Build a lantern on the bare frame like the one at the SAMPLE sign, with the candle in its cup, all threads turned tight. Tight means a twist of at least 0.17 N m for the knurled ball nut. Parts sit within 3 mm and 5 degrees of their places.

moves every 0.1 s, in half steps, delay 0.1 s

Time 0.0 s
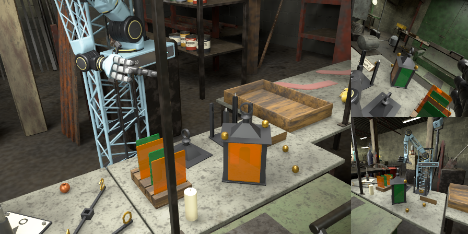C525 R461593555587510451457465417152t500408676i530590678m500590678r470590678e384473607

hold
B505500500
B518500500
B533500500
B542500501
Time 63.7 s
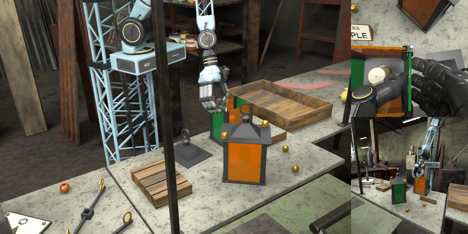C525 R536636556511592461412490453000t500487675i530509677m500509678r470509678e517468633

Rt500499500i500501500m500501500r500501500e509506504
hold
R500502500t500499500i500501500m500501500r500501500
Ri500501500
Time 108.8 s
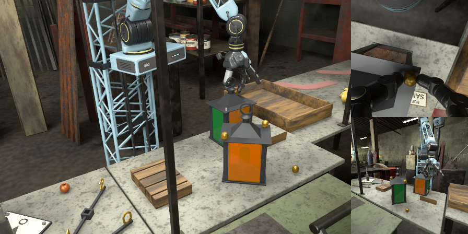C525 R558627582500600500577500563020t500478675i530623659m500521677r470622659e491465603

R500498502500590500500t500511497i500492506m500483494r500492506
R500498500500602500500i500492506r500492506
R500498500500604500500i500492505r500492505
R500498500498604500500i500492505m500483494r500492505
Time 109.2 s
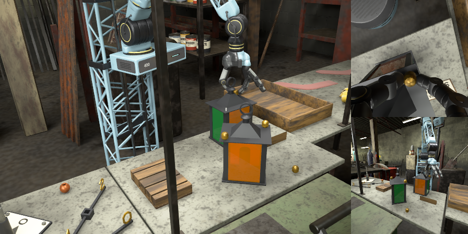C525 R558627583500600500600500501018t500479675i530613666m500520677r470612667e495464610

R500500500500604500500t500510496i500492505r500492505
R500500500500600500500i500492505r500492505
R500500500500596500500i500492505
R500498500500574500500i500493504
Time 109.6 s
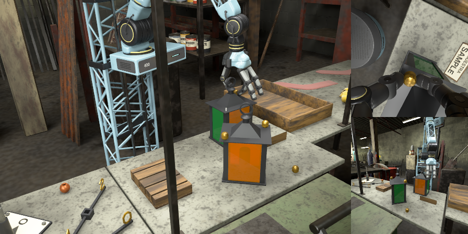C525 R558627583500600500572500431018t500479675i530603673m500520677r470602674e500463617

R500498500500536500500
hold
Rt500509497i500498500m500486495
Rt500505498i500498500m500492497
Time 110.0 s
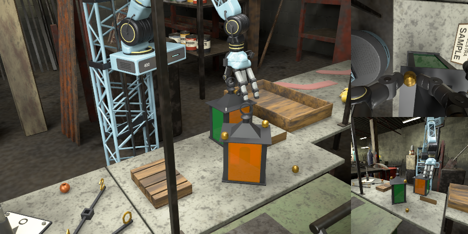C525 R558627583500600500552500415018t500479675i530597676m500520677r470600675e503463621

R498500500500494500500t500503499i500501500m500495498
R498500500500478500500t500501500m500499500
R498500498500454500500t500499500m500499500
R498500498500424500500m500500499
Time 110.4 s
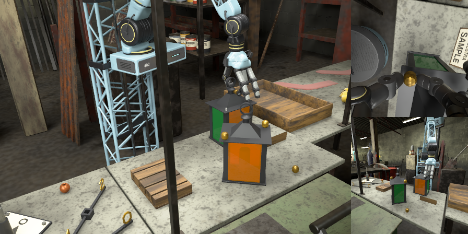C525 R558627583500600500562500422020t500478676i530598676m500522678r470600675e502463620

R498500500500404500500m500500499
R500500500500396500500t500499500m500501500
R500500500500396500500m500501500
R500500500500396500500e473506459
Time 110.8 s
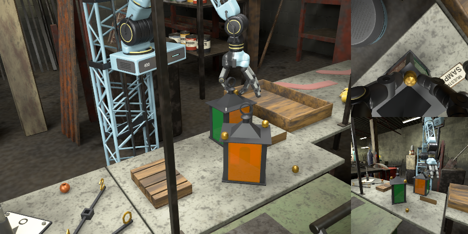C525 R558627582500600500599500483023t500477676i530598676m500523678r470600675e498463614

R500500500500398500500t500502500i500527481m500499500r500525482
R500500500500400500500t500503500m500496500
R500500500500408500500t500501500m500499500
R498500500500460500500t500505498i500503497m500492497r500503498
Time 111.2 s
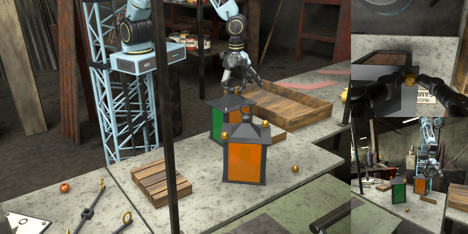C525 R558627583500600499582500557021t500478676i530620660m500522678r470621660e492465605

R498500500500524500500t500509496i500492506m500486494r500492506
R500500502500570500500t500510496i500492506m500482493r500493506
R500498500500594500500t500510497i500492506m500482494r500492506
R500498500500602500500i500492505m500483494r500492506
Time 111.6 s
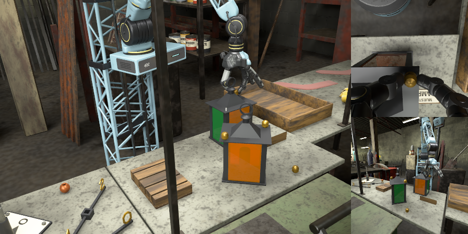C525 R558627583500600499593500536018t500480675i530616664m500521677r470617664e493465606

R500498500500604500500i500492505r500492505
R500498500500604500500i500492505r500492505
R500500500500604500500i500493504m500484494r500492505
R500500498498600500500t500505499i500499501m500492498r500499501
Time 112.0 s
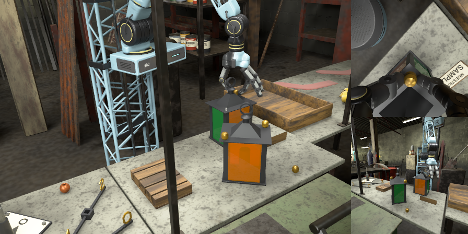C525 R558627583500600500591500458018t500480675i530606670m500521677r470607670e498463614

R498498498498594500500t500500499i500504497m500500501r500505497
R498500498500556500500t500499500i500505497m500501500
R498500498500504500500
R500500500500454500500m500501499r500501499
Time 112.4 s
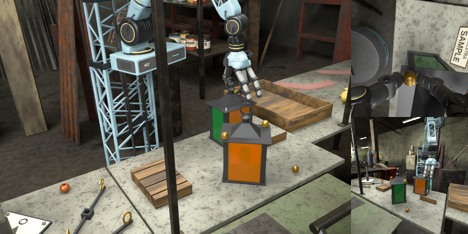C525 R558627582500600500557500418021t500478675i530609668m500522678r470610669e502463620

R500500500500418500500t500500499
R498500500500400500500
R498500500500396500500
R500500500500396500500
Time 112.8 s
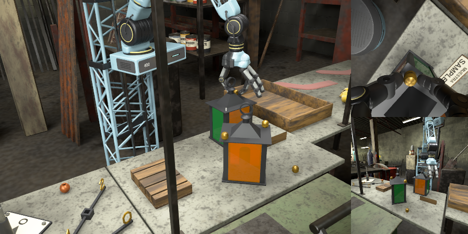C525 R558627582500600500594500467023t500477675i530609668m500523677r470610668e499463615

R500500500500396500500
R500500500502396500500t500500501i500515489m500502501r500515489
R500500500502400500500t500499501m500500501
R500500498500416500500t500504499i500508495m500492498r500507495
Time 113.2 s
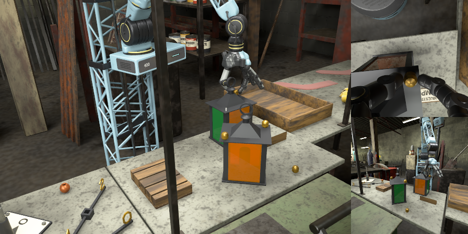C525 R558627583500600500590500544024t500477675i530617662m500524678r470619662e494464607

R500500498500474500500t500509497i500495504m500484495r500497502
R500500500500536500500t500511496m500482493r500492506
R500500502500576500500t500510497i500492506m500482494r500492506
R498498502500596500500i500492506m500483494r500492506
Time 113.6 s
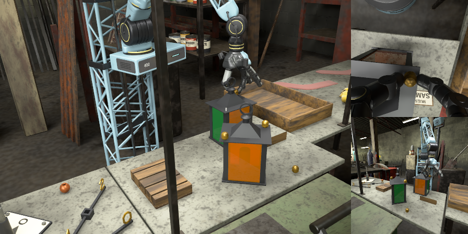C525 R558627583500600500587500549018t500479674i530616664m500521677r470616664e492465605

R500498500500602500500t500510497i500492505r500492505
R500498500500604500500i500492505r500492505
R500498500498604500500i500492505r500492505
R500500500498602500500t500508497i500493504m500486495r500493504
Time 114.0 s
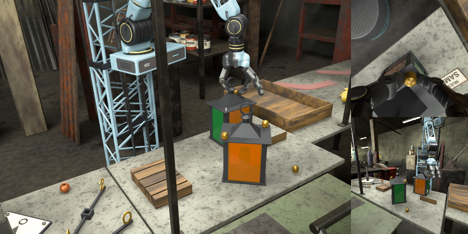C525 R558627583500600500596500473018t500480675i530607670m500521677r470607670e497464612

R500500500500598500500t500504499i500499500m500494498r500499500
R498500498500590500500t500499500i500505497m500501500r500505497
hold
R500500500500494500500m500501500
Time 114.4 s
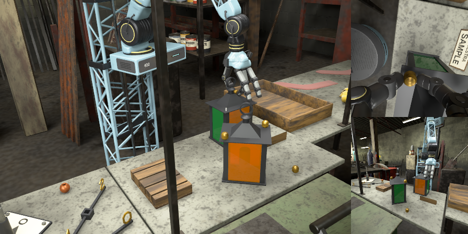C525 R558627583500600500557500418020t500478675i530606670m500522677r470606671e502463620

R500500500500446500500t500499500m500501500
R500500500500412500500
R498500500500398500500
R498500498500396500500e471502458
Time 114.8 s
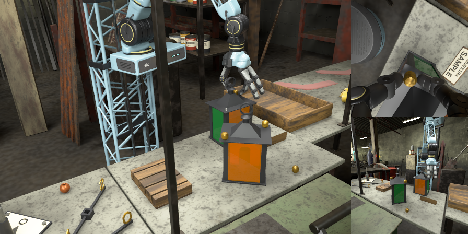C525 R558627583500600500588500453023t500477675i530608669m500523678r470608670e500463617

R500500500500396500500
R500500500500396500500m500499500
R500500500500398500500t500502500i500517487m500498500r500517487
R500500500502400500500m500496500
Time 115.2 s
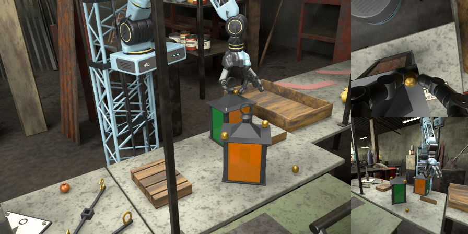C525 R558627583500600499595500530023t500477675i530609669m500523678r470609669e495464609

R500498498502426500500t500501500i500512490m500498500
R500500498500488500500t500505498i500500501m500492497r500500499
R500500502500546500500t500509497i500493506m500485494r500492506
R500500502500580500500t500510496i500492506m500482493
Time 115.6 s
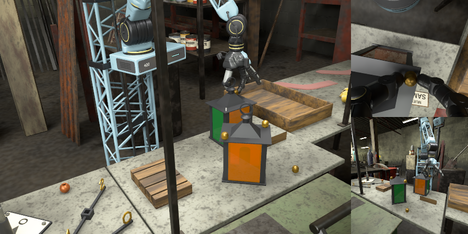C525 R558627582500600500581500559019t500479675i530622659m500521677r470621659e491465603

R498500500500598500500t500511496i500492506m500483494r500492506
R498498500500604500500i500492506r500492505
R500498500500604500500i500492505r500492505
R500498500498604500500i500492505r500492505
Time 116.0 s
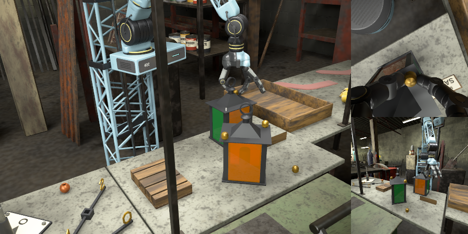C525 R558627583500600500599500489018t500480675i530612667m500521677r470611667e496464610

R500498500498602500500i500492505r500493504
R500498500500598500500i500492505r500493504
R498498498500586500500i500492504r500494504
R498498498500552500500i500494503r500495503
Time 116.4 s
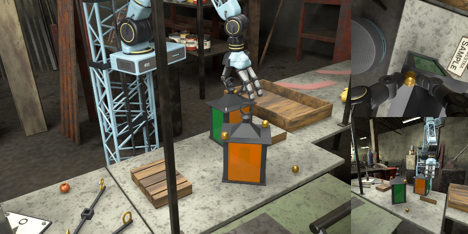C525 R558627583500600500564500423018t500479675i530602673m500520677r470603672e501463618

Ri500495502r500494503
Ri500496502r500494503
hold
R500500500500500500500
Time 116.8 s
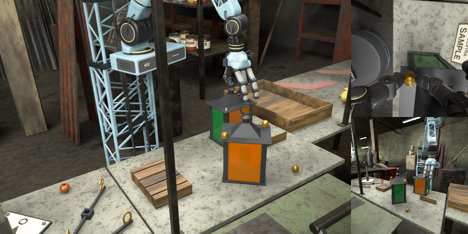C525 R558627583500600500552500415018t500479675i530595676m500520677r470596676e503463620

hold
hold
hold
R498500500500482500500t500509497m500486495
R498500498500462500500t500504499m500494498
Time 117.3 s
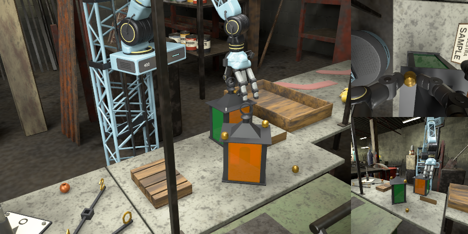C525 R558627583500600500552500414018t500479675i530595676m500520677r470594676e503463620

R498500498500434500500t500499500m500500501
R498500498500410500500m500501500
R498500498500398500500t500499500
R500500500500394500500m500501499
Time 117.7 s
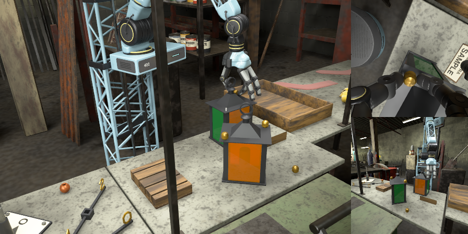C525 R558627583500600500585500447021t500478675i530595676m500522678r470594676e500463616

R500500502500394500500t500499499
R500500500500396500500t500499500i500515492r500516492
R500500498500398500500t500504499i500528483m500492498r500528483
R500500500500400500500t500509498i500517489m500485496r500517490
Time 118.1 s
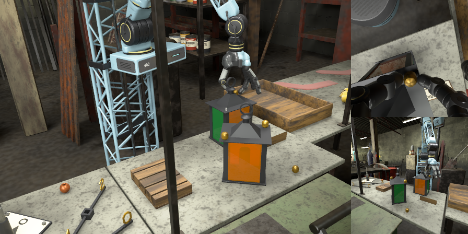C525 R558627583500600500597500524023t500477675i530598675m500523677r470599675e494464608

R498500500500438500500t500511497i500500499m500482494r500500499
R498500500500500500500i500495504r500494504
R498500502500554500500t500510496i500499501m500482493r500492505
R498500502500588500500t500510497i500501499r500492505
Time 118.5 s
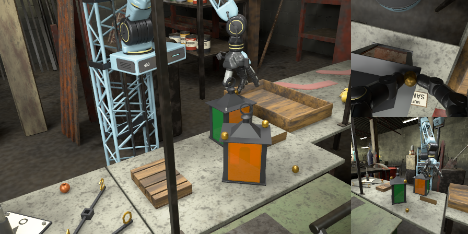C525 R558627582500600499578500562018t500480675i530608670m500521677r470611667e492465604

R500500502500602500500r500492505
R500500500500604500500i500499501r500492505
R500500500500606500500i500496502r500493504
R500500500500604500500
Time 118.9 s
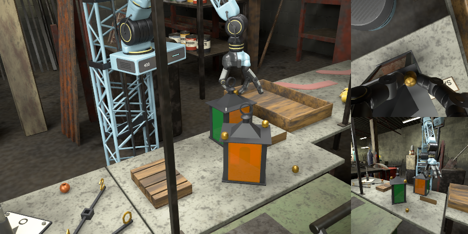C525 R558627582500600500600500496018t500480675i530609669m500521677r470602673e497464611

R500500500500602500500t500506498i500499501m500488496r500499500
R500500500500598500500t500502499i500503498m500497499r500502499
R500500500498576500500t500499500i500503498m500501500r500503498
R500500500498526500500
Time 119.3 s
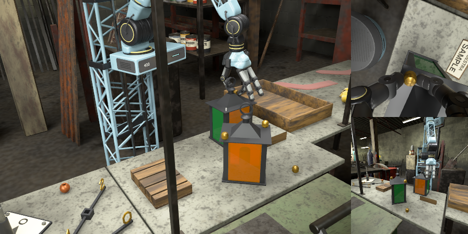C525 R558627583500600500568500427019t500479675i530608670m500521677r470599675e502463619

R500500500500474500500m500501500
R498500498500430500500t500499500i500504498m500501500r500501500
R498500498500404500500
R500500500500396500500i500505497
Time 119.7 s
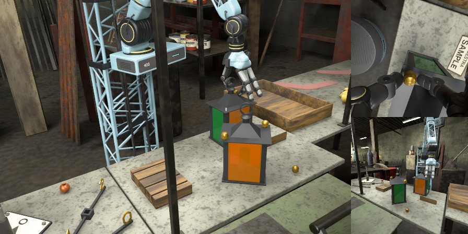C525 R558627583500600500576500435022t500477675i530605673m500523678r470601673e501463618

R500500500500396500500
R500500500500396500500i500501499
R500500500502396500500i500516487r500523483
R500500500502398500500t500502500m500496500
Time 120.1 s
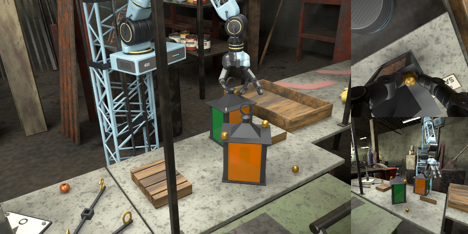C525 R558627583500600499600500509023t500477675i530608670m500523678r470602674e496464610

R500500498500404500500
hold
R498500500500512500500t500502499i500503498m500496498r500501499
R500500502500562500500t500507498i500498501m500488496r500495504
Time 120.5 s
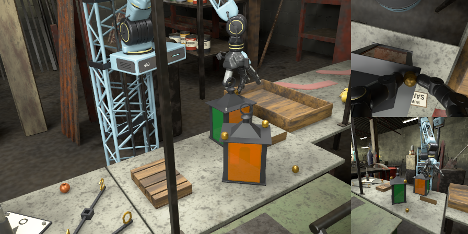C525 R558627582500600500575500566021t500478675i530622659m500522678r470624657e492465604

R500500502500590500500t500511496i500493506m500482493r500493506
R500498500500602500500i500492506r500492506
R500498500500604500500t500511496i500492506m500482493r500492506
R500498500500604500500i500492506r500492506
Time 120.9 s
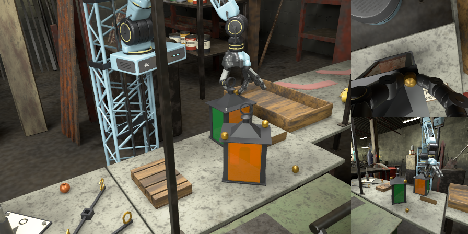C525 R558627583500600500599500511018t500479675i530618663m500521677r470618662e496464610

R498498498500604500500i500492505r500492505
R498498498498600500500t500506498i500497502m500490497r500498501
R498498500498596500500t500501500i500504497m500499500r500504497
R498498498500568500500t500499500m500501500r500506496
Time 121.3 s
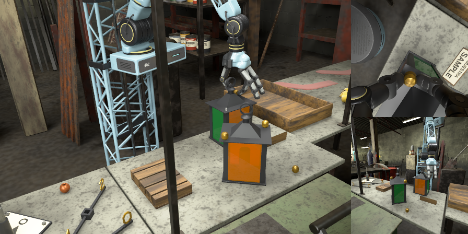C525 R558627583500600500578500438018t500479675i530608669m500520677r470609668e501463618

R498498498500516500500
R498500498500464500500t500499499m500500499
R500500500500422500500m500501500
R500500500500400500500t500499500
